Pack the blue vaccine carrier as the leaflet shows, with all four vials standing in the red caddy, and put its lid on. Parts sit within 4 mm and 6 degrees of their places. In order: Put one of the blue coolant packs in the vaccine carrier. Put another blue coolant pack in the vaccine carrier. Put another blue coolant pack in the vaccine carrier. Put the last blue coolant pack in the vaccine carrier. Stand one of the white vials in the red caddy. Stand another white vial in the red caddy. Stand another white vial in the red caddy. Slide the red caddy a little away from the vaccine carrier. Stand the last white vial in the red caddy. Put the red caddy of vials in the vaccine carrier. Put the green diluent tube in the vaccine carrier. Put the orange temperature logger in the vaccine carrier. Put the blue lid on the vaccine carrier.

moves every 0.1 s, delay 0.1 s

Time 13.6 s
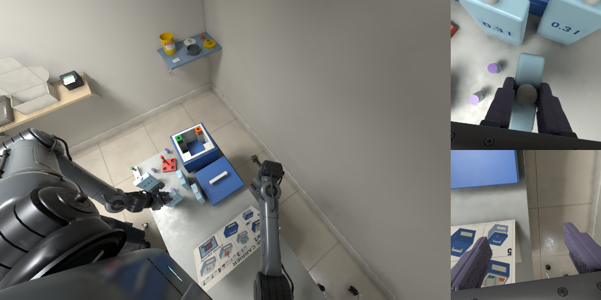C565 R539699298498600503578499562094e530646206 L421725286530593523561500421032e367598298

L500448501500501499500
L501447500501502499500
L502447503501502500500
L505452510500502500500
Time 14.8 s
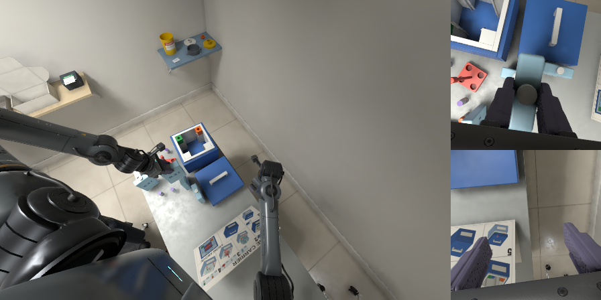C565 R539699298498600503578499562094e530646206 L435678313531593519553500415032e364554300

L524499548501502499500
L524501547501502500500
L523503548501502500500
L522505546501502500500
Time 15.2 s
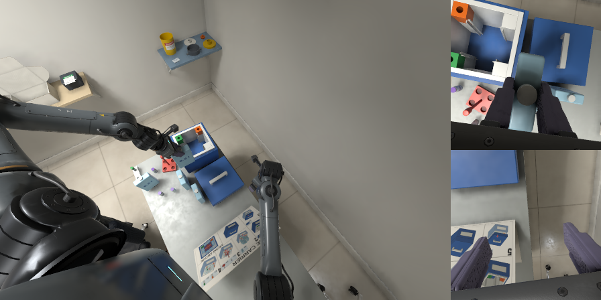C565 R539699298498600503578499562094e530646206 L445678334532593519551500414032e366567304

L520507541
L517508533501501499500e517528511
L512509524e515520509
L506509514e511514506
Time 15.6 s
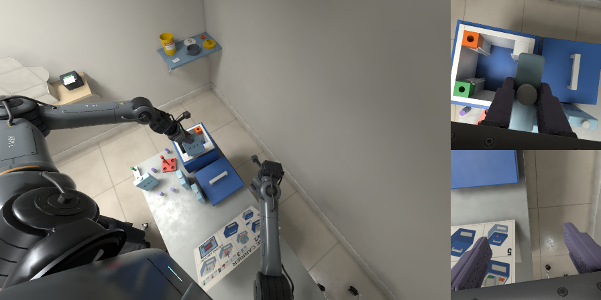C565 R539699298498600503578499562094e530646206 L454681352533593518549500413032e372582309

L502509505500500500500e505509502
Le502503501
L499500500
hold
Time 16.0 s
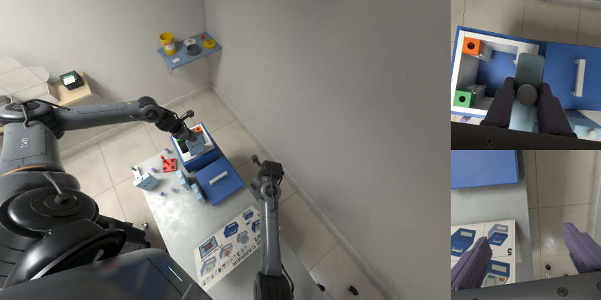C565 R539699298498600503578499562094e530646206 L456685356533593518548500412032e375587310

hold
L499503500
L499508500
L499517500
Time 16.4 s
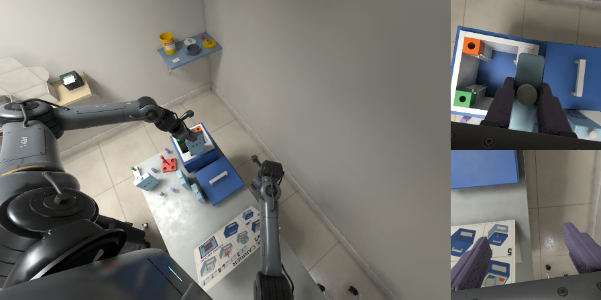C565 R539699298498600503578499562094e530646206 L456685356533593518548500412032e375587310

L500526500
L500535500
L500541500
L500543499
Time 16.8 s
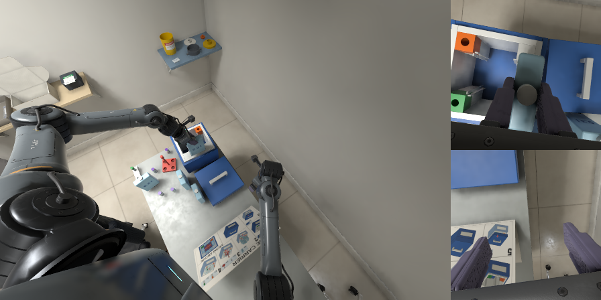C565 R539699298498600503578499562094e530646206 L456697356533592518548500412032e377593310

L500540499
L499535500
L499530500
L500523501
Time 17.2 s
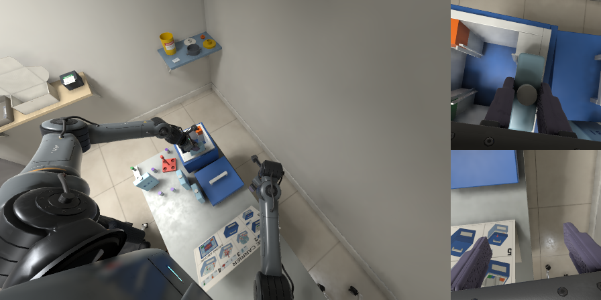C565 R539699298498600503578499562094e530646207 L456715356533593518548500412032e383604310

L500517500
L500511500
L500506500
L500502501
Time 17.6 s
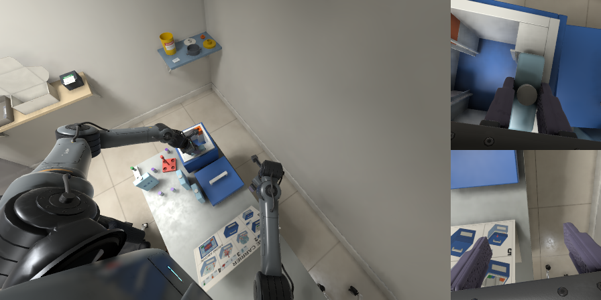C565 R539699298498600503578499562094e530646206 L456724356533593518548500412032e387610309

hold
hold
hold
L500500500500500500512
hold
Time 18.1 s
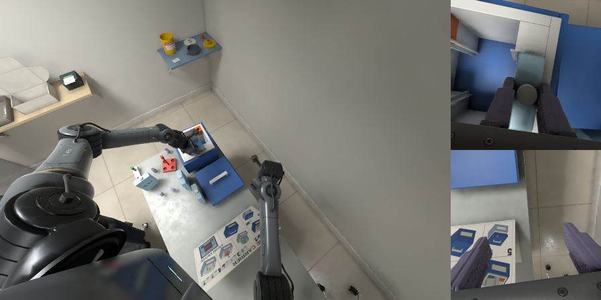C565 R539699298498600503578499562094e530646206 L456724356533593518548500412032e387610309

hold
hold
hold
hold
L499497500
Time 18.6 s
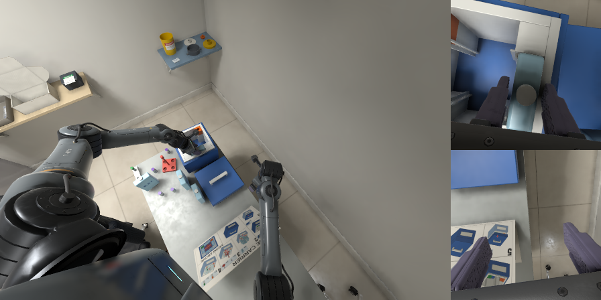C565 R539699298498600503578499562094e530646206 L456724356533593518548500412044e387610309

L498491499
L495483497
L490475494
L479474489
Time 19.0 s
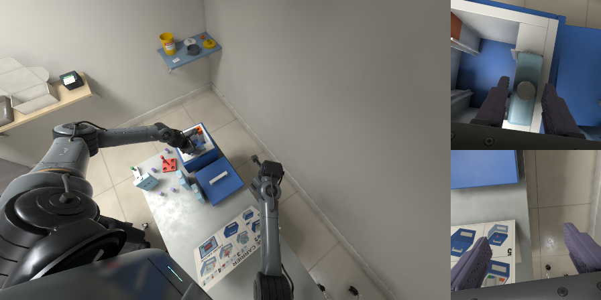C565 R539699298498600503578499562094e530646206 L455720355533593518548500412044e385607309

L467478482
L458485475499499500500
L454491473499497500500
L453495473500496500500
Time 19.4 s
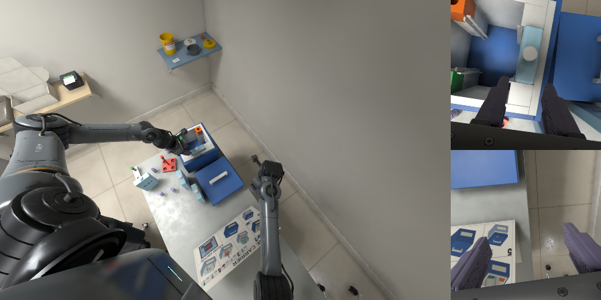C565 R539699298498600503578500562094e530646206 L441711348533593518549500413044e373593306

L453497473500495500500
L453500473500495500500
L453502473500495500500
L453503472500494499500
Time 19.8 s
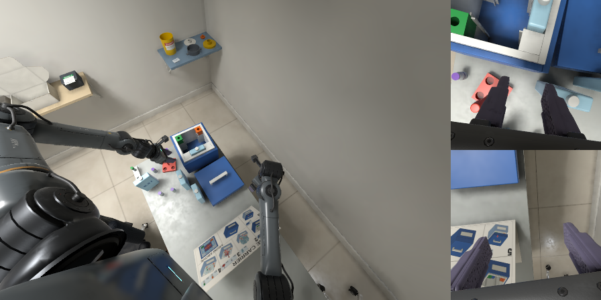C565 R539699298498600503578500562094e530646206 L421709336531593521555500417044e366579303

L452504473500494500500
L453505473500495500514
L453507474500495500500
L453508473500495500500
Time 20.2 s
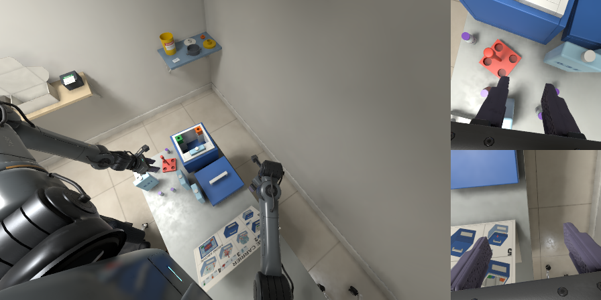C565 R539699298498600503578499562094e530646206 L400711324529593523562500421044e364572302

L455509474500497500500
L460510477
L467510481
L477510486
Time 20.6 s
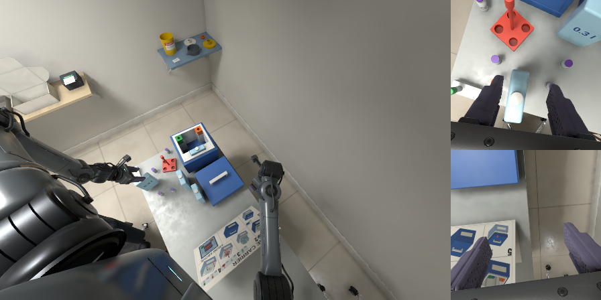C565 R539699298498600503578500562094e530646206 L380715313529593524565500424058e363575300

L487509492
L494506497
hold
hold
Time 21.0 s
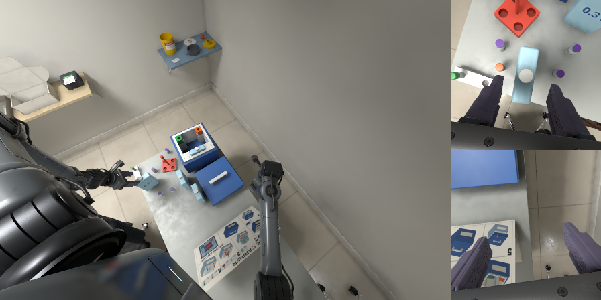C565 R539699298498600503578499562094e530646206 L373718309529593524565500424058e362579298

L499500500
hold
L501502501
L504505503500499500500
L506510505
L508513507
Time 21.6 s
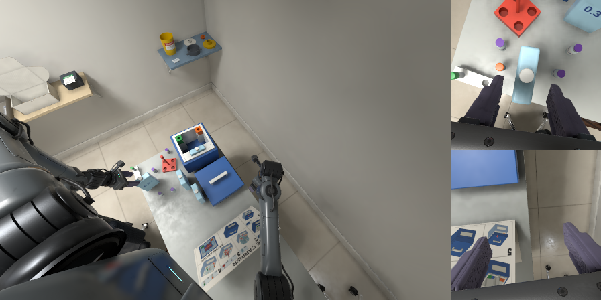C565 R539699298498600503578499562094e530646206 L374720310528593524566500425058e362581298

L508513507
L505511506
L503512502
L501515501
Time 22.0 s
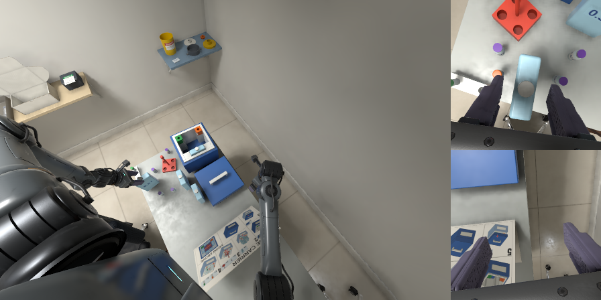C565 R539699298498600503578499562094e530646206 L377725312528593524566500425058e363585297

L501515500
L500510500
L499505500
hold
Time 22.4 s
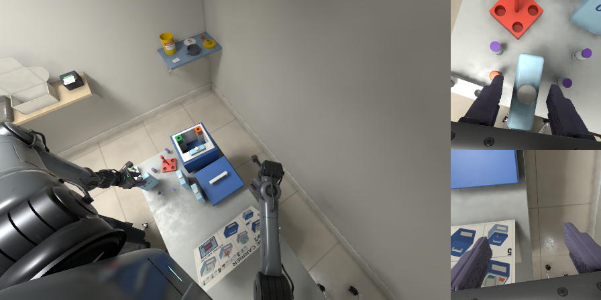C565 R539699298498600503578499562094e530646206 L377730312528593524566500425058e363590296

hold
L500500500500500500460
L500500500500500500460
L500501500500500500460
hold
L500500500500500500460
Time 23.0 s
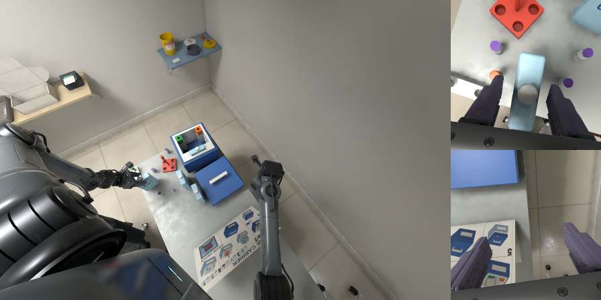C565 R539699298498600503578499562094e530646206 L377731312528593524566500425052e363591295

L500500500500500500462
hold
hold
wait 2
L501493500
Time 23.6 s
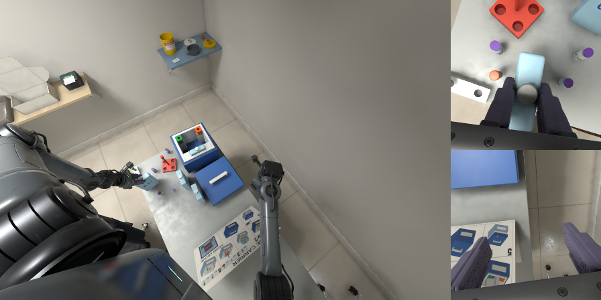C565 R539699298498600503578499562094e530646206 L377731312528593524566500425032e363591295

L501484500
L500471502
L501459502
L510453506501500500500
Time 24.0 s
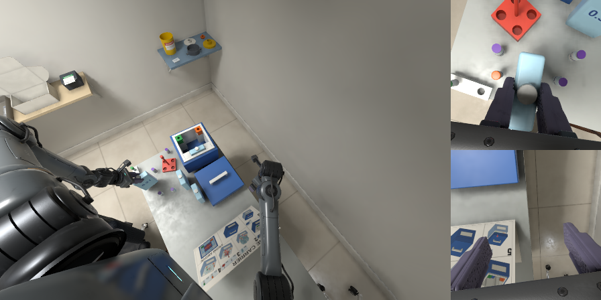C565 R539699298498600503578499562094e530646207 L377722312528593524566500425032e363585297

L520454510
L530459516
L535463520500501500500
L538467524500503500500e504470501
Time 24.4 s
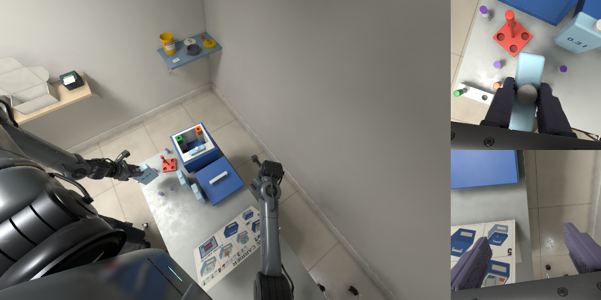C565 R539699298498600503578499562094e530646206 L389701318527593525566501425032e365561303

L538471527500505499500
L538474531500505499500
L538476533500505500500
L537477535501504499500
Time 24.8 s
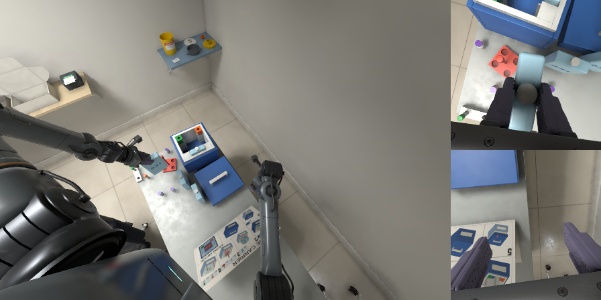C565 R539699298498600503578499562094e530646206 L404691329529593522561500421032e366554303

L535479537501504499500
L533482540501505499500
L533483542501505499500
L531485543501504500500
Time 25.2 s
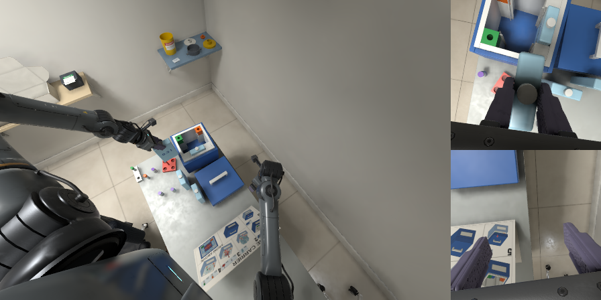C565 R539699298498600503578499562094e530646206 L419683346531593521555500417032e366554303

L529487545501504500500
L526490548501504499500
L523493549501503499500
L520497549501502500500
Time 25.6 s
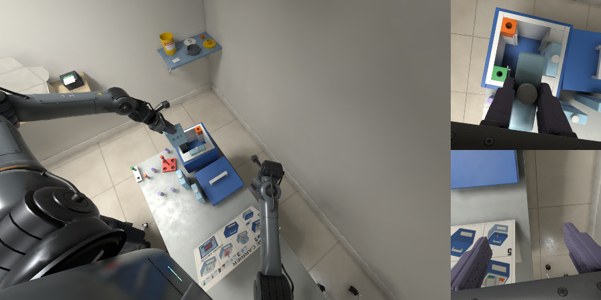C565 R539699298498600503578499562094e530646206 L433678369533593519550500413032e368575306

L518501547
L513508539
L507513528500500500500
L502514515500500500500
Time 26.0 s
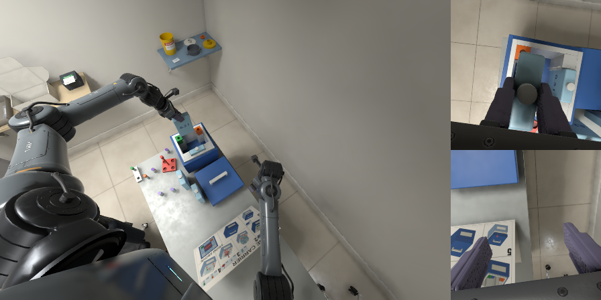C565 R539699298498600503578499562094e530646206 L438680384533593519549501413032e377592311

L501511505
L499506501
hold
hold
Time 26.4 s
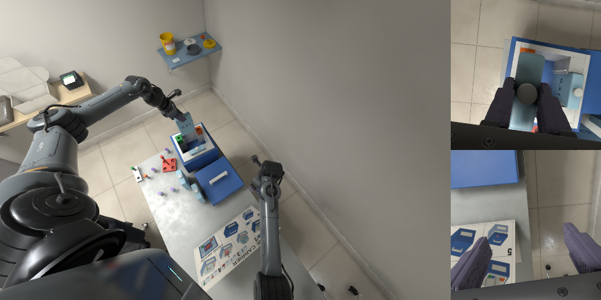C565 R539699298498600503578499562094e530646207 L439685387533593519549501413032e382597312

hold
L500503499499500500500
L499508499
L500516500
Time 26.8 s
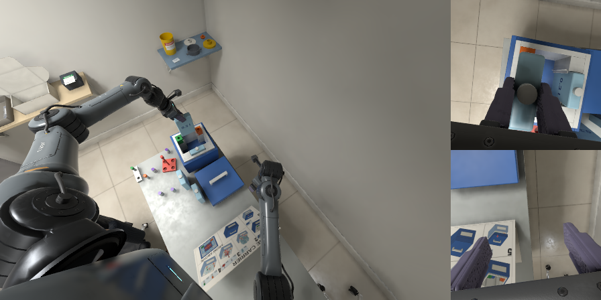C565 R539699298498600503578499562094e530646206 L439686387533593518549500413032e382597313

L499525500
L500535500
L499542500
L500542500
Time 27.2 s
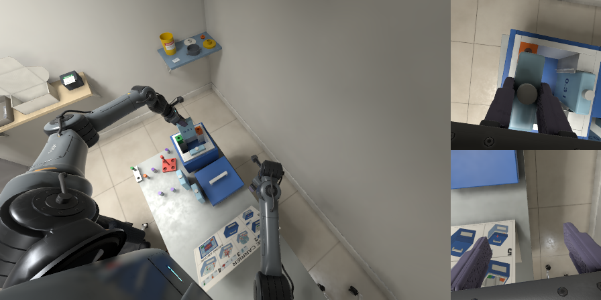C565 R539699298498600503578499562094e530646206 L439699387533593518549500413032e386603313

L500540500
L500535501500500500500
L500530501
L500523501
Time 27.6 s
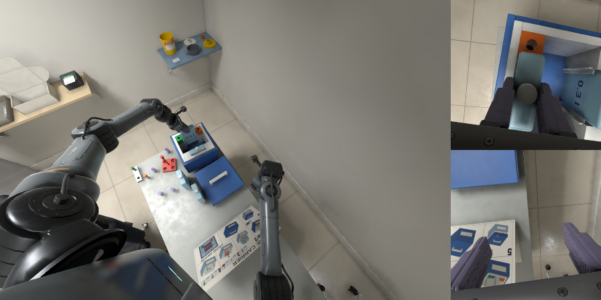C565 R539699298498600503578499562094e530646207 L439716386533593518548499413032e396612313

L499517500
L499511500
L499506501
L500502501
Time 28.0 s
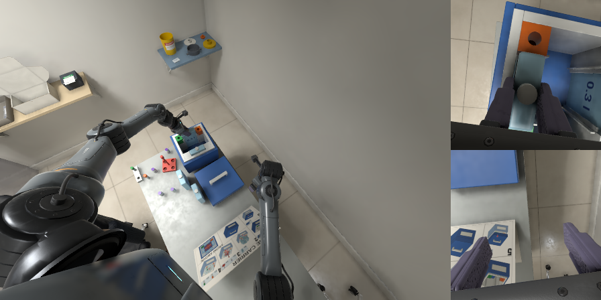C565 R539699298498600503578499562094e530646207 L438724386533593518549499413032e404616314

hold
hold
hold
L500500501500500500512
hold
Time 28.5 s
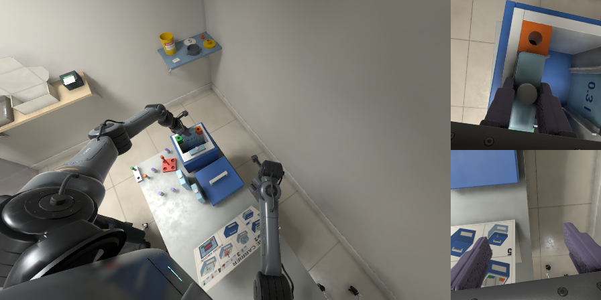C565 R539699298498600503578499562094e530646206 L438724386533593518548499413032e405616314

hold
hold
hold
hold
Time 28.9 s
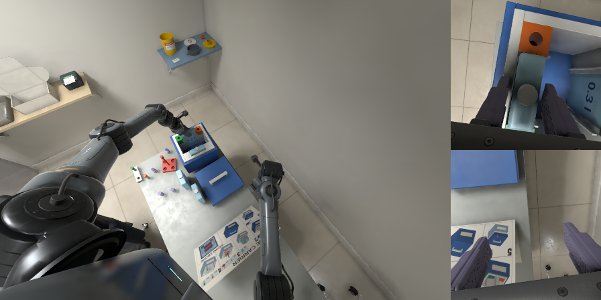C565 R539699298498600503578499562094e530646206 L439724387533593518548500413044e406616314

L499499499
L499494499
L498487499
L496477496500499500500
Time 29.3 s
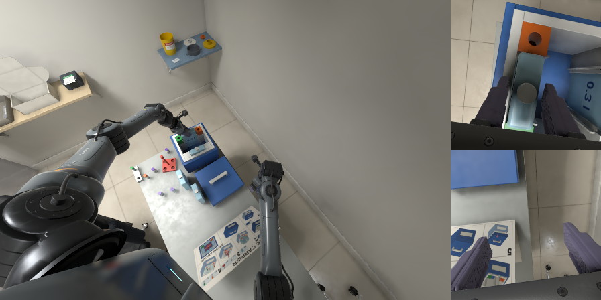C565 R539699298498600503578499562094e530646206 L438722386533593518548500413044e404616314

L495469490499497500500
L498468480499493500500
L503473471500488500500
L506481465500485500500
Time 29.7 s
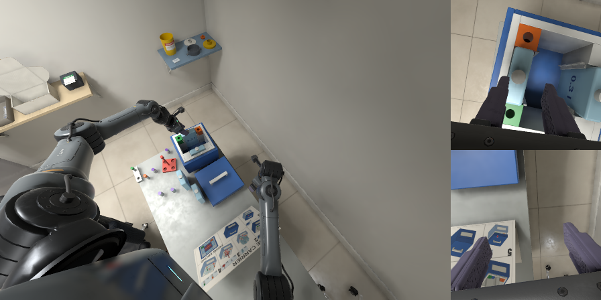C565 R539699298498600503578499562094e530646206 L437710380531593520556500417044e388609310

L508487464500483499500
L510491464500482499500
L510495464500482499500
L509498464500482500500
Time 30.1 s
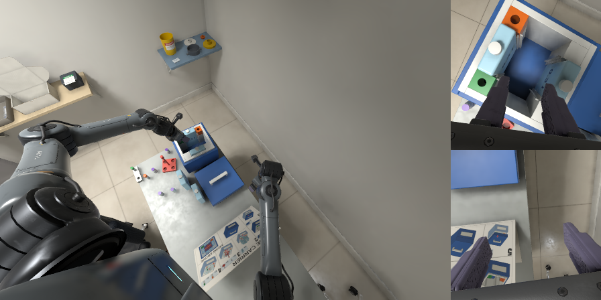C565 R539699298498600503578500562094e530646206 L440704365525593528575500434044e375601304

L508499464499482500500
L509500465499482499500
L509502465500482500500
L510503464500481500500
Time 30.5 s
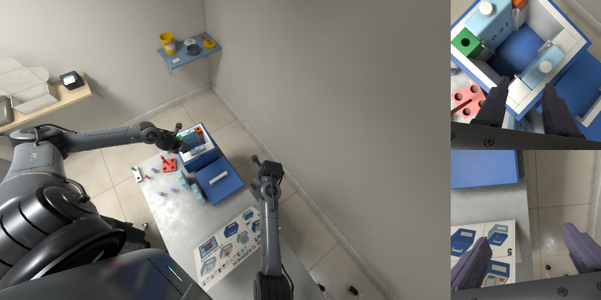C565 R539699298498600503578499562094e530646206 L444704349516593533590499457044e371600301

L510503464500481500500e501518488
L509504465500482500500e503522486
L509506464500482500500
L509506464500482500500
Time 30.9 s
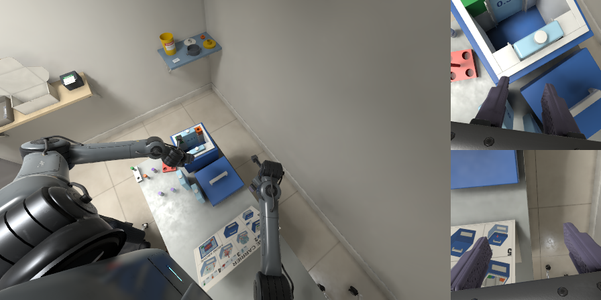C565 R539699298498600503578499562094e530646206 L448706331505593537599499488044e372610294

L509506465500482500500
L509507465500482500500
L510508464500482500514
L510508464499482501500
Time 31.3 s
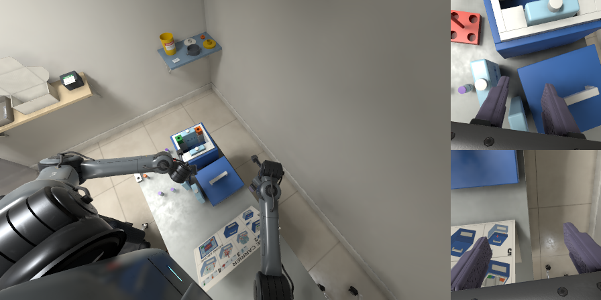C565 R539699298498600503578499562094e530646206 L452708317496593537599499512044e375619288

L509509464499482501500
L510511462500482500500
L510512462501483500500
L510512466500488500500
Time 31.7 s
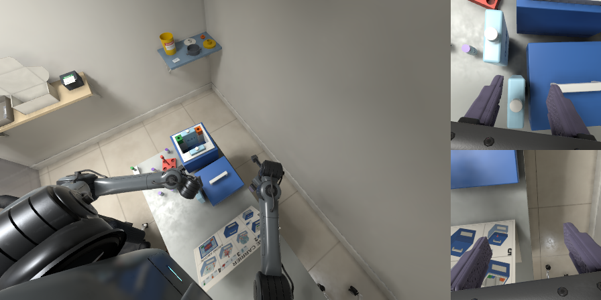C565 R539699298498600503578499562094e530646207 L456713301486593534592499539058e381631277

L509512471500493500500
L506510481500496500500
L503508490
L501505495
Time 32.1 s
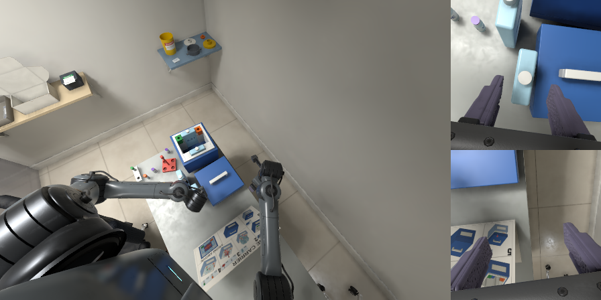C565 R539699298498600503578499562094e530646206 L459717290482593533588499548058e386634278

hold
hold
L498504503
L497508506
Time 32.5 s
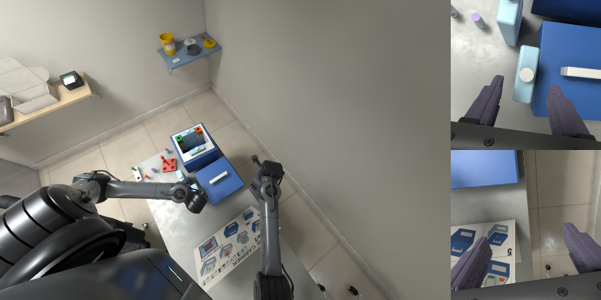C565 R539699298498600503578499562094e530646206 L460718290483593533588499548058e387634279

L495511509500499500500
L495513510
L496513507
L498512505
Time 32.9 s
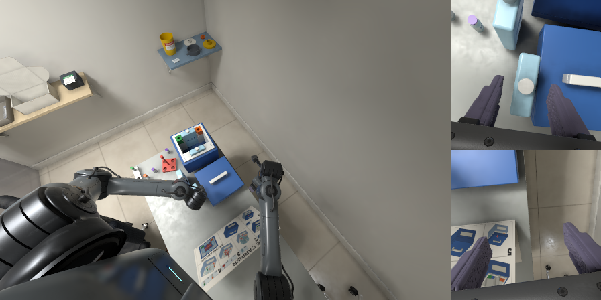C565 R539699298498600503578499562094e530646206 L457724294482593533587500549058e388633283

L499514502
L499515501
L500512500
L501507499500500500460
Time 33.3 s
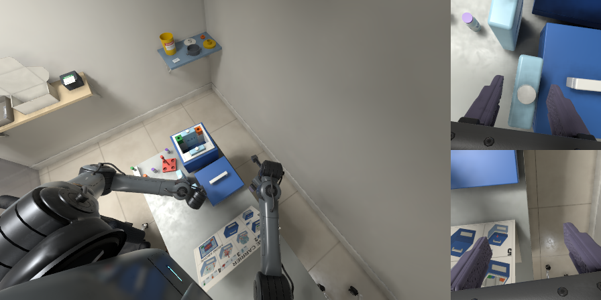C565 R539699298498600503578499562094e530646206 L457730294482593533587499549058e390633285

L500504499499500500460
L500502500499500500460
hold
L500500500500500500460
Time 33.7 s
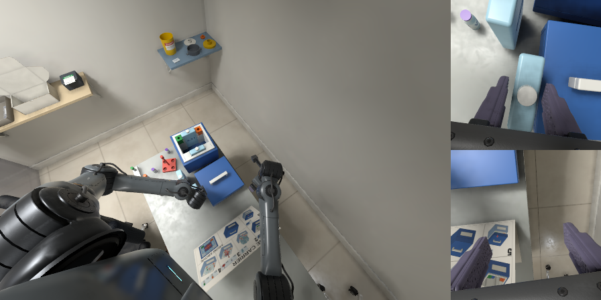C565 R539699298498600503578499562094e530646206 L457731294482593532587500549038e391634286

L500500500500500500468
hold
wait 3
L500494500501500500500
L501485499
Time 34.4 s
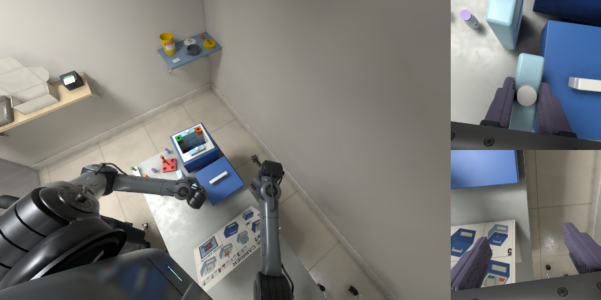C565 R539699298498600503578499562094e530646206 L457731294482593532587500549032e391634286

L501473499
L501462499
L501454500
L500452502501501500500
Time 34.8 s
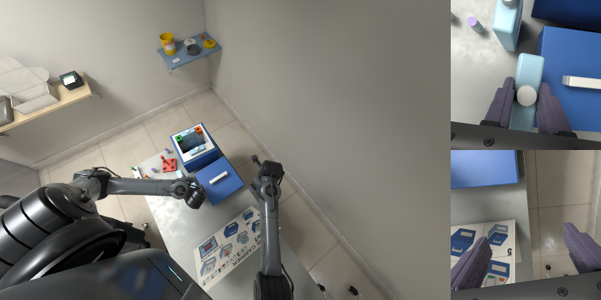C565 R539699298498600503578500562094e530646206 L457718294482593532587500549032e384634274

L496456507
L494460515e492502461
L490464526e498505459
L487466536
